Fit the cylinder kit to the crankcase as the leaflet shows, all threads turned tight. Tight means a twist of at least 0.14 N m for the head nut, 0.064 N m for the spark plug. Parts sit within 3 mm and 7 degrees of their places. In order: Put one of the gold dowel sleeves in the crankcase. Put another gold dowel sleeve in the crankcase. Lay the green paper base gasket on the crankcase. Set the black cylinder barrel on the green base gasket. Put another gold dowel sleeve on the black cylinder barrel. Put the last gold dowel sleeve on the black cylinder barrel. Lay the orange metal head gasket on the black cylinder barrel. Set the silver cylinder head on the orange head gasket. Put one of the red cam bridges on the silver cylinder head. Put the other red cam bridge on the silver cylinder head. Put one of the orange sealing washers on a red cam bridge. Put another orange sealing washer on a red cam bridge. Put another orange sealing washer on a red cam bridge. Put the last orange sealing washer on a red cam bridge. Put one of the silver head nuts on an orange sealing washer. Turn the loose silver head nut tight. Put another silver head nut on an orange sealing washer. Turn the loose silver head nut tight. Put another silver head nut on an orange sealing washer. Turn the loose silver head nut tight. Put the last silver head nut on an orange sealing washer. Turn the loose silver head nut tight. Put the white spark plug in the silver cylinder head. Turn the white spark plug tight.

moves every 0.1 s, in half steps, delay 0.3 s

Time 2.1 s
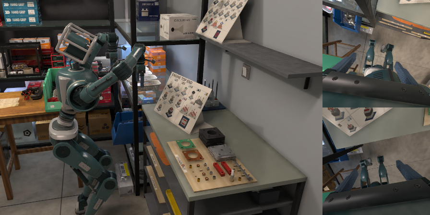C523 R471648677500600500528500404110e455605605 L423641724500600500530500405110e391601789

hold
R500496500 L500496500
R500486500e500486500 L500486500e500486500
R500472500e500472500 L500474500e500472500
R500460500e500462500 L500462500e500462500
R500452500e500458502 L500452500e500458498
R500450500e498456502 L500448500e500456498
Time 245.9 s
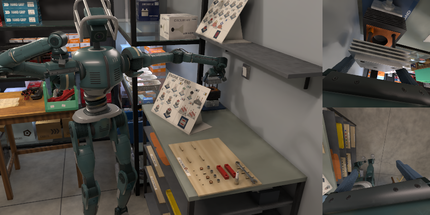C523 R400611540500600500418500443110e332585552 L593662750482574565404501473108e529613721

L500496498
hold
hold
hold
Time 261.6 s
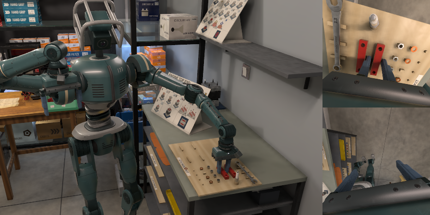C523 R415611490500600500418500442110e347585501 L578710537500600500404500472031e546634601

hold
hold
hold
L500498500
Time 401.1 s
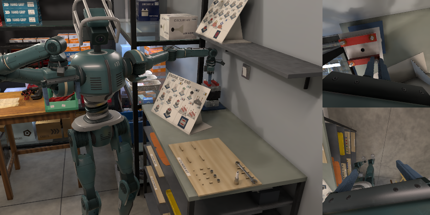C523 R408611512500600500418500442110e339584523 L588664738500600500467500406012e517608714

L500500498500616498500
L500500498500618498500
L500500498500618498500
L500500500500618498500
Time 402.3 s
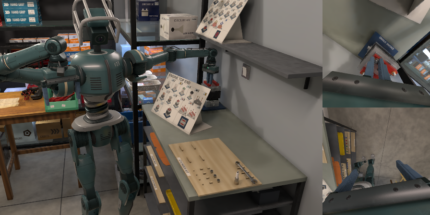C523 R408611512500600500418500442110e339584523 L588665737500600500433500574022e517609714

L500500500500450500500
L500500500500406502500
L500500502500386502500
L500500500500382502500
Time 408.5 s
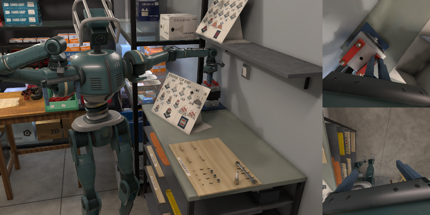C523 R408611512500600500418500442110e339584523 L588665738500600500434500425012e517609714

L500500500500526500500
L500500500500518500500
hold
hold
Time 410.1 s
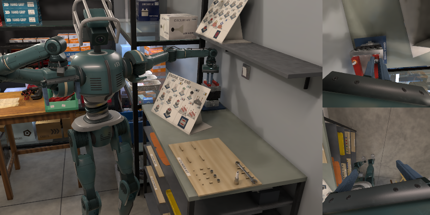C523 R408611512500600500418500442110e339584523 L588665738500600500401500514012e518609714

L500500500500550500500
L500500500500550500500
L500500500500550498500
L500500500500548498500
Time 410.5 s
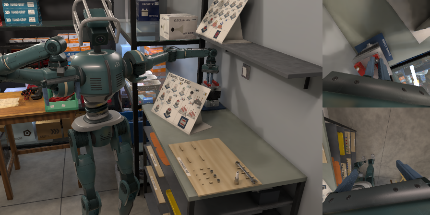C523 R408611512500600500418500442110e339584523 L588665738500600500413500549012e517609714

L500500500500532500500
L500500500500494500500
hold
hold
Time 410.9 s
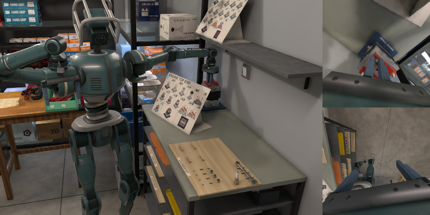C523 R408611512500600500418500442110e339584523 L588665738500600500432500573012e518609714

hold
hold
L500500500500510500500
L500500500500522500500
L500500500500528500500
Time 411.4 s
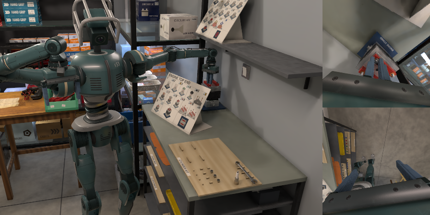C523 R408611512500600500418500442110e339584523 L588665738500600500427500568012e517609714

L500500500500526500500
L500500500500518498500
hold
hold
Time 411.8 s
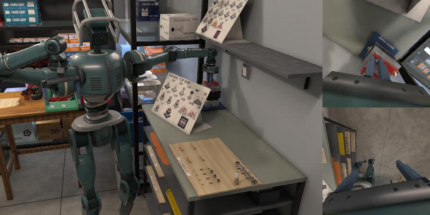C523 R408611512500600500418500442110e339584523 L588665738500600500439500579012e518609713

L500500500500502500510
hold
hold
hold
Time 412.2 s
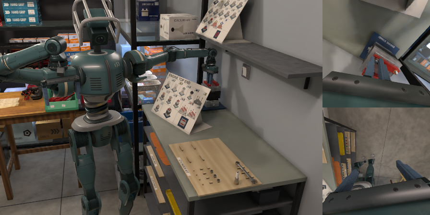C523 R408611512500600500418500442110e339584523 L588665738500600500442500581015e517609714

L500500500500492500500
L500500500500454502500
L500500500500412502500
L500500500500392502500
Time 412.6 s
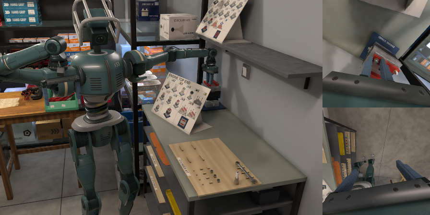C523 R408611512500600500418500442110e339584523 L588665738500600500440500580022e517609714

L500500500500392502500
L500500500498410502500
L500500500500434500500
L500500500500464500500
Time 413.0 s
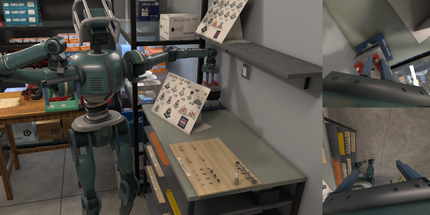C523 R408611512500600500418500442110e339584523 L588665738500600500402500521022e517609714

hold
hold
hold
L500500500500500500484
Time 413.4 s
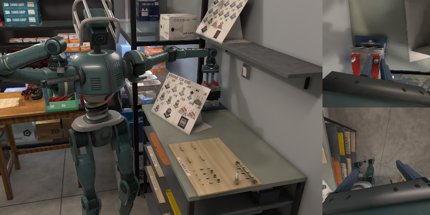C523 R408611512500600500418500442110e339584523 L588665738500600500400500490022e517609714

hold
hold
hold
L500500500500508500500
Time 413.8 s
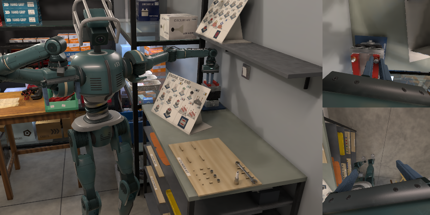C523 R408611512500600500418500442110e339584523 L588665738500600500400500490013e517609714

L500500500500522500500
L500500500500532500500
L500500500500538498500
L500500500500530498500
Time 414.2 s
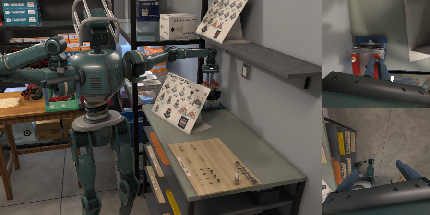C523 R408611512500600500418500442110e339584523 L588665738500600500400500496012e517609714

L500500500500516500500
hold
hold
L500500500500516500500
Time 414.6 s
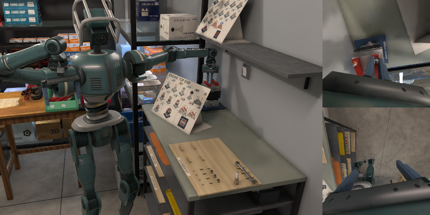C523 R408611512500600500418500442110e339584523 L588665738500600500401500515012e517609714

L500500500500530500500
L500500500500536498500
L500500500500536498500
L500500500500524500500
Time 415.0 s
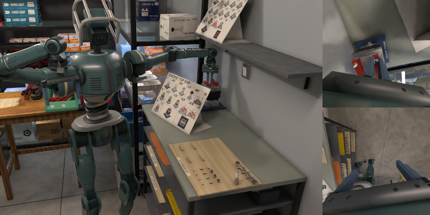C523 R408611512500600500418500442110e339584523 L588665738500600499403500525012e518609713

hold
hold
L500500500500516498500
L500500500500530498500
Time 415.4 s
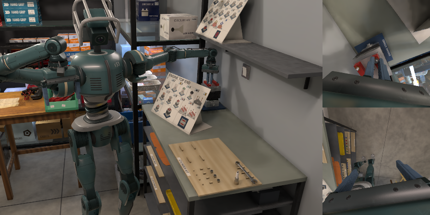C523 R408611512500600500418500442110e339584523 L588665738500600499408500540012e518609713

L500500500500538498500
L500500500500536500500
L500500500500522500500
hold
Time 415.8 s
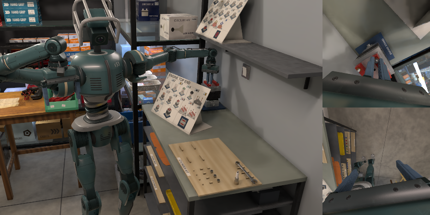C523 R408611512500600500418500442110e339584523 L588665738500600500416500555013e517609714

hold
L500500500500504500510
L500500500500502500508
hold
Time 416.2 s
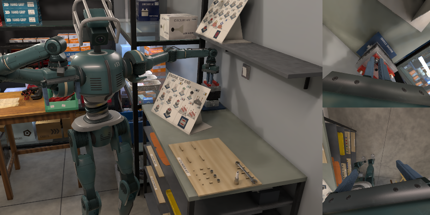C523 R408611512500600500418500442110e339584523 L588665738500600500422500562013e518609713

hold
L498496498
L497478490
L494464475500498502500
L486480439500490504503
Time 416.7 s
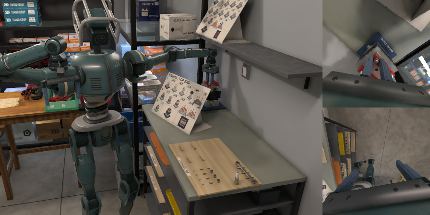C523 R408611512500600500418500442110e339584523 L588665738500600500422500563021e517609714

L479506400499484508500
L483518378497482510500
L493516371497480510500
L508510370497476510500
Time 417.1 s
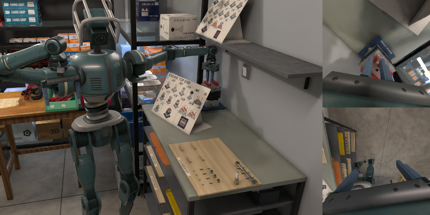C523 R408611512500600500418500442110e339584523 L586660728498600500419499559024e513608717

L520504369499472510500
L528500372501472510500
L531498374501472510500
L529498374499472508500
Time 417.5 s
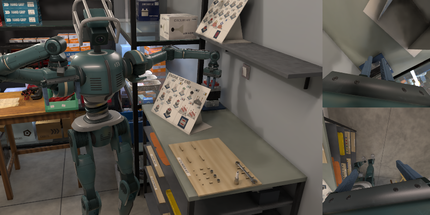C523 R408611512500600500418500442110e339584523 L586663701492600498411494545024e519608713

L526500372500472506500
L520504371500472502500
L512506370500472500500
L503510372502472498500
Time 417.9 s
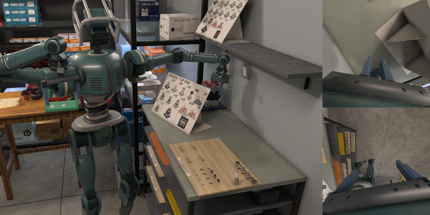C523 R408611512500600500418500442110e339584523 L593663674487599496404488525024e532610700

L497514371502472498500
L491520371500470496500
L483524372498470496500
L477528376496472494500e519506453
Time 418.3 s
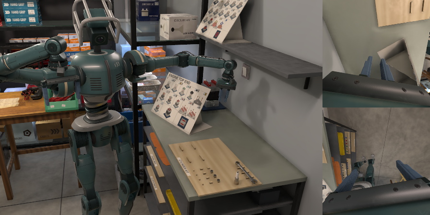C523 R408611512500600500418500442110e339584523 L595665649487599495401488507024e538612690

L473532380497472492500e518504451
L469536381497472492500
L465538381497472492500
L463538381495472492500
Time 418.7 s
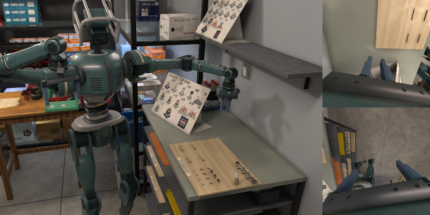C523 R408611512500600500418500442110e339584523 L591671619494599491402492484024e544614676

L463536381495470492500
L463538383495470492500
L463536383492472493500
L463536383492472493500
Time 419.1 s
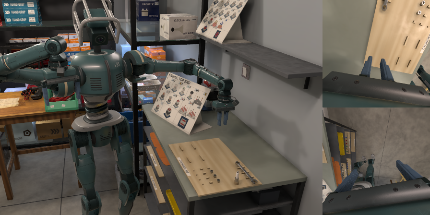C523 R408611512500600500418500442110e339584523 L584679593502599488407498464024e547618662

L463534383493470491500e491516407
L463534381493472491500e483514399
L464534383490474493500
L466540393490476493500
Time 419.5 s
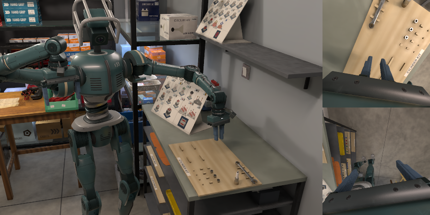C523 R408611512500600500418500442110e339584523 L576687567510598485417500445024e546623642

L470546412492478495500
L482546445496486498500
L494544477
L500526496
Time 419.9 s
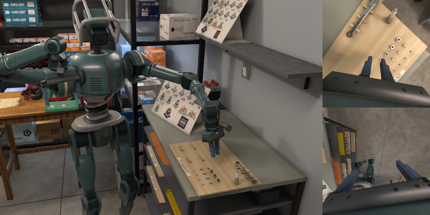C523 R408611512500600500418500442110e339584523 L568696543519596481429500430024e540628622

L500510500
hold
hold
hold
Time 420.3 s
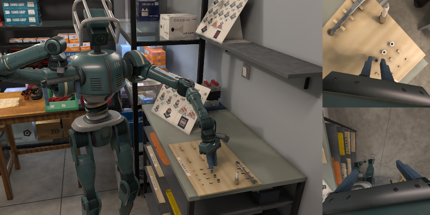C523 R408611512500600500418500442110e339584523 L567703538520596481432500427024e537631617

L502500502
hold
hold
hold
L496512500500502498500
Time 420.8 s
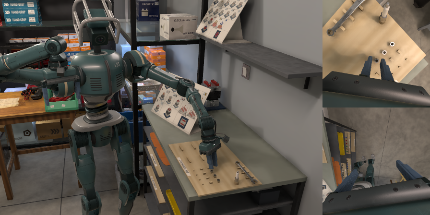C523 R408611512500600500418500442110e339584523 L567703538520596481432500427024e537631618

L492526499
L492530499
L498524500500502500500
L498512500
hold
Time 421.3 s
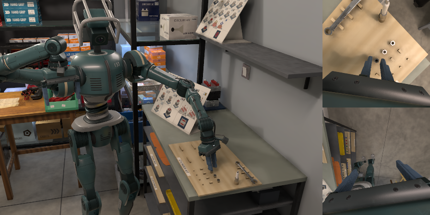C523 R408611512500600500418500442110e339584523 L566707538520596481431500428024e536634617

L500500500
L500500500500500500485
L500500500
hold
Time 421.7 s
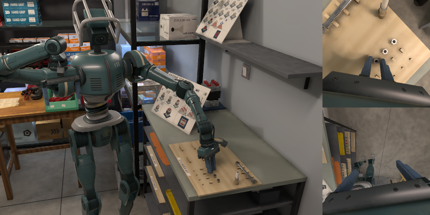C523 R408611512500600500418500442110e339584523 L566709538520596481430500428024e536634617

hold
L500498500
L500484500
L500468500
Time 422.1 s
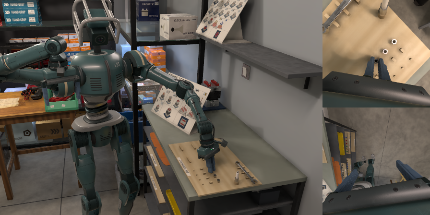C523 R408611512500600500418500442110e339584523 L566709538520596481430500428012e536634617

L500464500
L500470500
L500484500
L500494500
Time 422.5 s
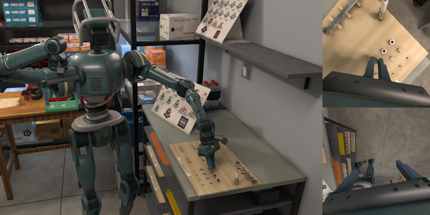C523 R408611512500600500418500442110e339584523 L566704538520596481430500428013e537632618

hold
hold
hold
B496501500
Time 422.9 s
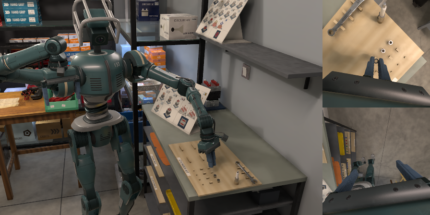C523 R408611512500600500418500442110e339584523 L566701538520596481430500428012e538631619

B485506500
B470512500
B458516500
B452518500
B452518500
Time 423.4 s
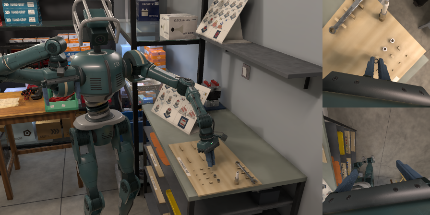C523 R406612517500600501418500442110e338584530 L564702543520596481430501428012e536631625

B460515499
B473510500
B489504500
hold
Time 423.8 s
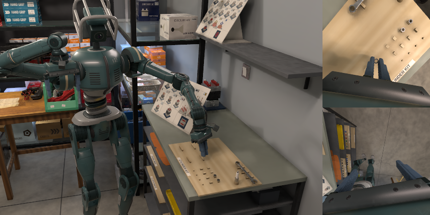C523 R400611540500600500418500442110e332584550 L558701565520596481430500428012e531631645

hold
hold
hold
hold
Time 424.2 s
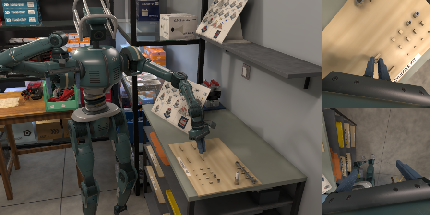C523 R400612541500600501418500442110e331584553 L558702567520596481430500428012e530631648

hold
hold
hold
L510490523502492504500
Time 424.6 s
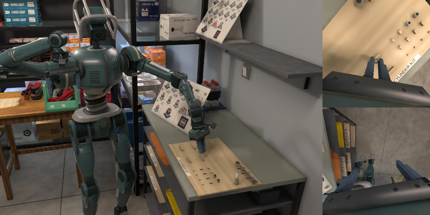C523 R400611542500600501418500442110e331584553 L558702567520596481430500428012e530631648

L524480550503482508500
L540470579503474510500
L549462598505466512500
L554458610509460515500
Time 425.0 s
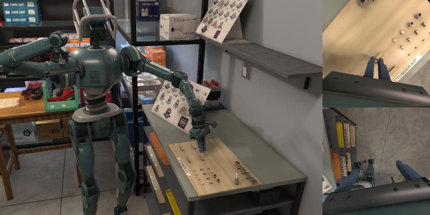C523 R400611542500600501418500442110e331584553 L560699572519597483435499424012e532630652

L554456612513456513500e522468562
L556454614513456511500
L556454614513458511500
L554454616513458511500
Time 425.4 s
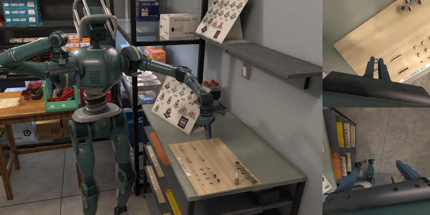C523 R400611542500600500418500442110e331584553 L571690595513599493459499409012e538625667

L552454616513456511500
L550454616516456507500
L547454618518458503500
L545454620518458501500
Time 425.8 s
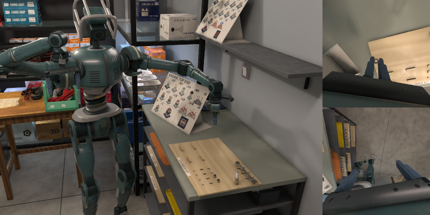C523 R400611542500600500418500442110e331584553 L583680620506600506490506401012e540620679

L543456622518456501500
L537460623518456499500e499476536
L533464627520456497500
L526470630521456491500
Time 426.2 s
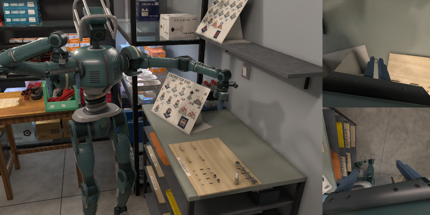C523 R400611542500600500418500442110e331584553 L592670646499598519522519404012e540616688

L520474634521458486500
L512478637521460484500
L508482637521458484500
L504482635521458482500
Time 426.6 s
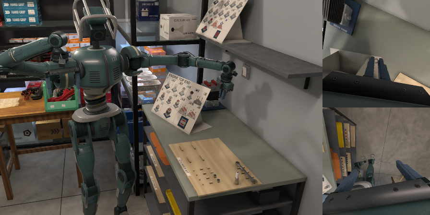C523 R400611542500600501418500442110e331584553 L598663674497594533553529420012e538613699

L502480635522460480500
L500476634520464477500
L496474634518466473500
L496476634518466471500
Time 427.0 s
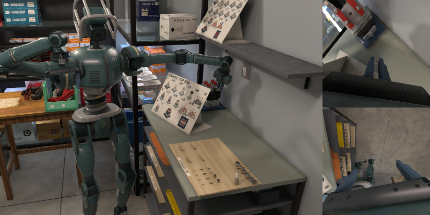C523 R400611542500600501418500442110e331584553 L598659704498589546578530446012e534612712

L496480634516466471500
L497490628504464476500
L497502620490466479500
L500514604469468484500
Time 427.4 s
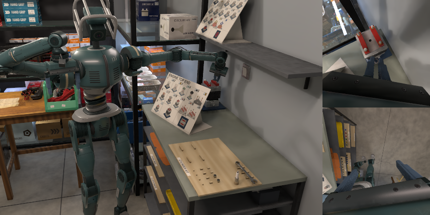C523 R400611542500600500418500442110e331584553 L597653733502582557594518472012e526611726

L504520588457472489500
L503522562461480491500
L505518538472488494500
L503508518486494497500
